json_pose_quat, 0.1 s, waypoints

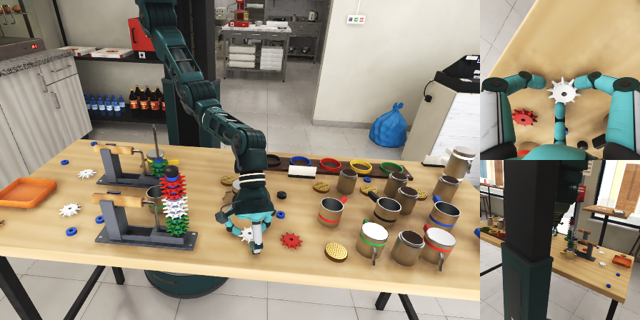R 483 470 -1, 0 0 -100, -87 -50 0, 49, tips 0 -33 138, 29 17 137, -28 16 138. Base. Camera 967 594 521, -82 -27 -51, -33 94 3
{"arm": {"position": [0.483, 0.470, -0.001], "rotation": [0.001, -0.865, 0.501, 0.001], "gripper": 0.049, "thumb": [0.000, -0.033, 0.138], "index": [0.029, 0.017, 0.137], "middle": [-0.028, 0.016, 0.138]}, "base": [0.000, 0.000, 0.000]}

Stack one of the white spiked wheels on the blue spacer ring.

{"arm": {"position": [0.482, 0.469, -0.003], "rotation": [0.000, -0.863, 0.506, -0.002], "gripper": 0.042, "thumb": [0.000, -0.028, 0.137], "index": [0.025, 0.014, 0.136], "middle": [-0.024, 0.014, 0.137]}}
